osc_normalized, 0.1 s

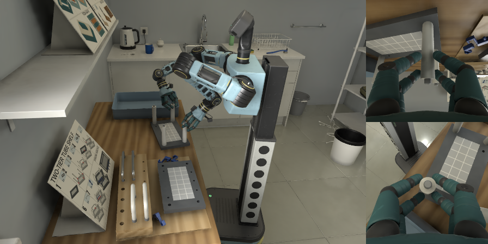R 426 -187 124, -47 42 -77, 67 75 0, 15, tips 19 -15 130, 19 16 132, -19 16 131, -19 -12 129. L 321 45 123, 63 9 -77, -15 99 0, 17, tips 21 17 131, 19 -16 130, -19 -18 131, -19 18 131. Base. Camera 247 1302 859, 6 -87 -49, -100 -9 2

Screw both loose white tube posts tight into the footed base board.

[0.000, 0.000, 0.000, 0.000, 0.000, 0.000, 0.57, 0.000, 0.000, 0.000, 0.000, -0.007, -0.004, 0.000, 0.000, 0.000, 0.000, 0.011, 0.002, 0.000, 0.000, 0.000, 0.000, 0.000, 0.000, 0.58, 0.005, -0.010, 0.003, 0.000, 0.000, 0.000, 0.000, 0.008, 0.001, 0.000, 0.000, 0.000, 0.000, 0.000, 0.000]
